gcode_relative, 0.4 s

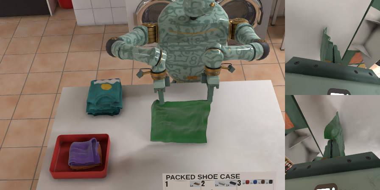R 615 -169 277, 28 6 -96, -96 0 -28, 3. L 612 42 286, 28 -6 -96, 96 3 28, 2. Base. Camera 1751 -129 1455, -70 -8 -71, -3 100 -8

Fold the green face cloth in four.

T1 G91 G1 X-30.8 Y-1.6 Z-19.5 A-0.3 B0.0 C-0.1 S0.0
T2 G91 G1 X-31.4 Y-0.3 Z-20.3 A0.8 B0.0 C0.0 S0.0
